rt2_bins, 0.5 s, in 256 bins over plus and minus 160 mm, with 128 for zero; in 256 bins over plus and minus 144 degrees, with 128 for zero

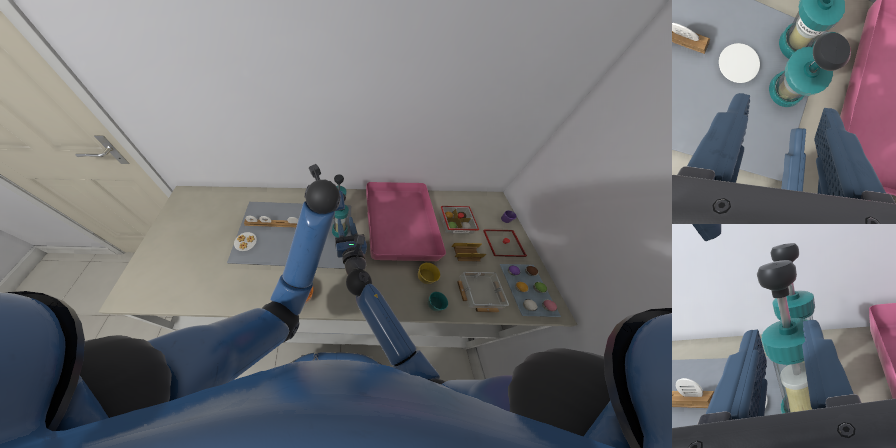R 565 -19 197, 98 18 -4, 18 -98 0, 30. L 565 38 285, 57 -1 -82, 14 -98 11, 50. Base. Camera 103 2 834, 58 2 -81, 3 -100 0

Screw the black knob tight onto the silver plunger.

1 128 128 128 128 128 128 174 128 128 128 128 128 128 118 128 128 128
